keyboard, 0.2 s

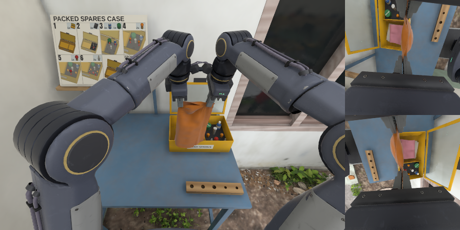R 139 332 447, -8 97 22, 0 -22 98, 3. L 30 333 446, 8 97 22, -1 22 -98, 2. Base. Head 0 41. Camera 697, 0 66 75, 100 0 0

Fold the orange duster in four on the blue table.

R> r4 w10 i1 x3 L> r4 w10 i1 z2
